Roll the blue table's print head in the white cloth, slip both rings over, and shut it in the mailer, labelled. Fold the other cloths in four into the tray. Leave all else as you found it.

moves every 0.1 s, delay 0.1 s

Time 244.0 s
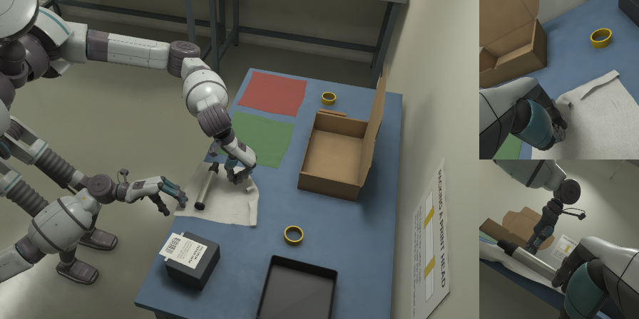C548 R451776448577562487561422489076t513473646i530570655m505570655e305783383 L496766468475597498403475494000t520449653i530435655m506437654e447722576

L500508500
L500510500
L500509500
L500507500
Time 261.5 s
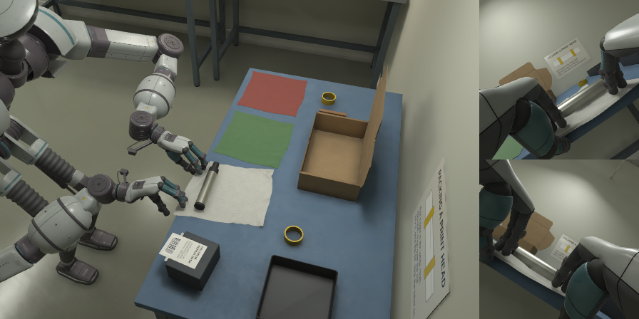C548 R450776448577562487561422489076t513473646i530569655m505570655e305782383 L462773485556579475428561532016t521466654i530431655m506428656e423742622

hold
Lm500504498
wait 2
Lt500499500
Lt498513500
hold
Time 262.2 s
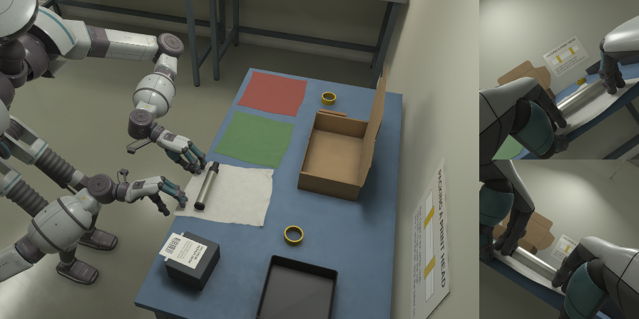C548 R450776448577562487561422489076t513473646i530569655m505570655e305782383 L462773485555580476427560533014t520464653i530431655m506428656e423742622

hold
hold
hold
hold
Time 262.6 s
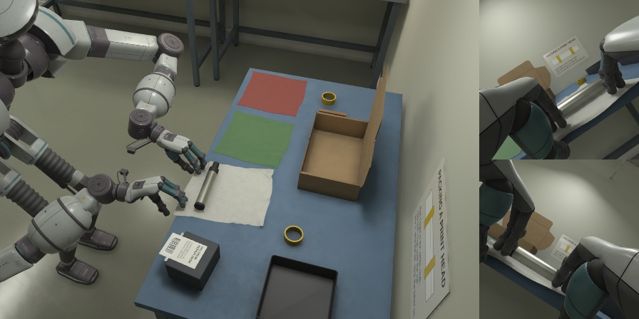C548 R450776448577562487561422489076t513473646i530569655m505570655e305782383 L462773485555580476427560533027t518476653i530431655m506428656e423742622

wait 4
L500503500500500500500
L499504501499500498500
L499504501498500495500
L499505501497500493500e495507502
L499505500496500492500e495508501
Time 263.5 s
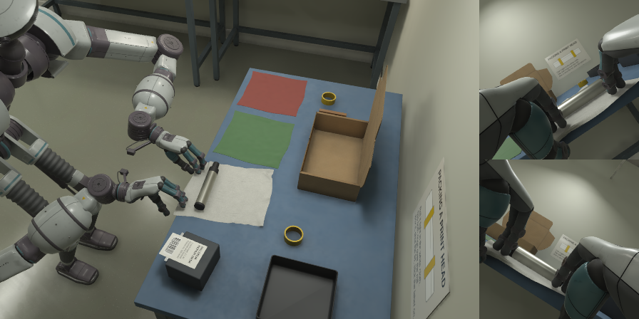C548 R450776448577562487561422489076t513473646i530569655m505570655e305782383 L462773485560576474431565531026t518476653i530431655m506429655e422744623

L499505501495500491500
L499505501495500491500
L499506501496500490500
L500506500496499490500
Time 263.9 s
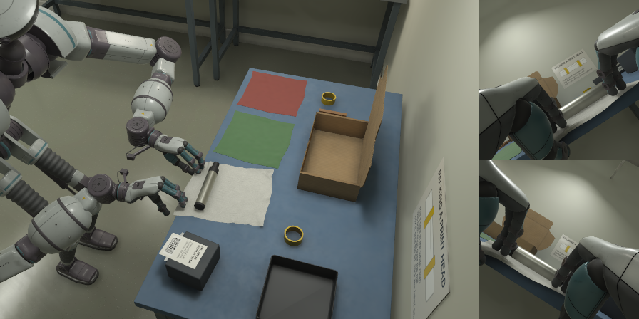C548 R450776448577562487561422489076t513473646i530569655m505570655e305782383 L461773485569566469440575527026t518476653i530431655m506430655e419748624

L500506500496499490500
L500505500495500490500e495509499
L500505500496500490500
L501505500496500491500
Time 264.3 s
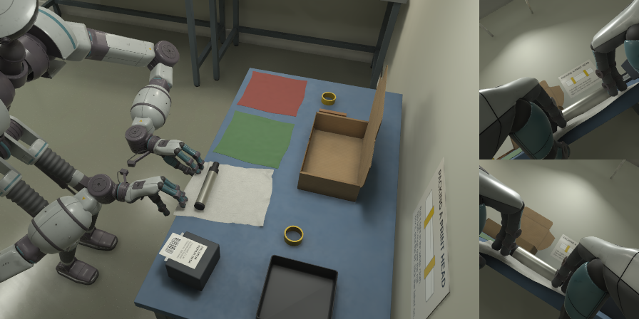C548 R450776448577562487561422489076t513473646i530569655m505570655e305783383 L461774485577553466451585521026t518476653i530431655m506430655e417752623

L501505500496500491500
L501504500497500493500
L501504500498500495500
hold
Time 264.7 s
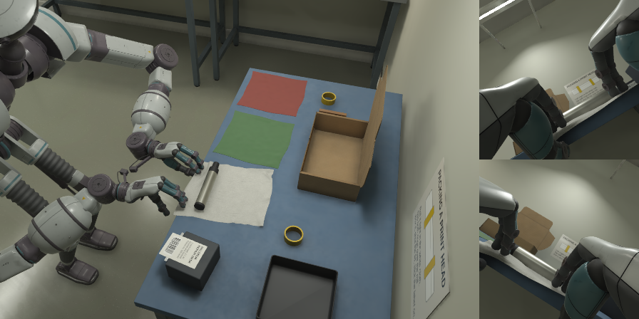C548 R451776448577562487561422489076t513473646i530569655m505570655e305783383 L462774485582544464460590518026t518476653i530430655m506430655e415755623

hold
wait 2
Lt502487500
hold
Lt502487500
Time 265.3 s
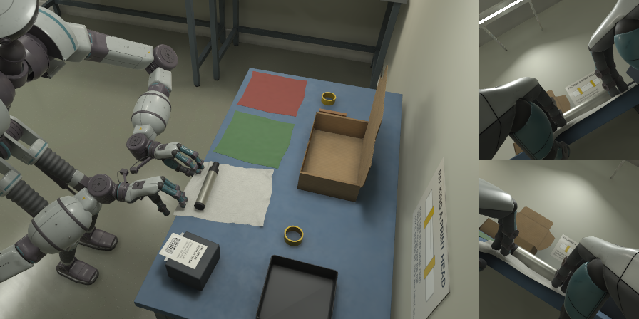C548 R450776448577562487561422489076t513473646i530569655m505570655e305783383 L462774485583543464461590517020t519470654i530430655m506430655e415755623

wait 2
Lt500497499
Lt501496498
Lt501495498
Lt501495498
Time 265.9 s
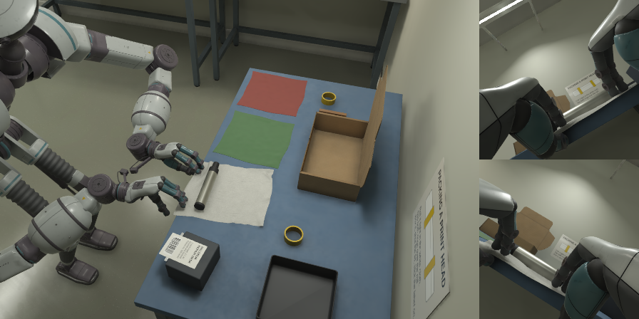C548 R450776448577562487561422489076t513473646i530569655m505570655e305783383 L461775485583543464460590517009t521460652i530430655m506429655e415755623

Lt501496499
Lt501498500
Lt501497500
Lt502496500
Lt501494501
hold
Lt501495501
Lt501493500
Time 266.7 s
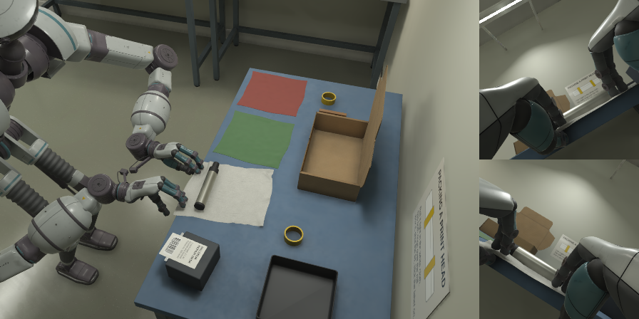C548 R450776448577562487561422489076t513473646i530569655m505570655e305783383 L461775485582543464460590518008t521458654i530430655m506429655e415755623

Lt501491499
L503502499t502490498
Lt502489496
Lt501495497
Lt500500498
